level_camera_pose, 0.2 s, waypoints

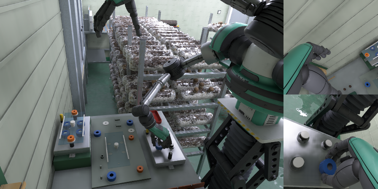R 129 662 696, 0 100 -1, 99 0 -12, 31, tips 15 23 125, 24 68 126, 7 70 125, -10 40 63, -21 39 57. L -59 115 577, 0 100 0, 98 0 22, 96, tips 15 12 123, 21 -106 124, 4 -106 125, -13 -107 122, -28 -104 102. Base. Camera 720, 3 48 87, 100 -6 0
R532665424500600499599500488031t500500500i500500500m500500500r500500500l500500500 L485529394500600500598500522096t500500500i500500500m500500500r500500500l500500500 B500500500

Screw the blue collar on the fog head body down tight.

R532665424500600499583500444016t501515497i499492498m500493498r500500497l501501498
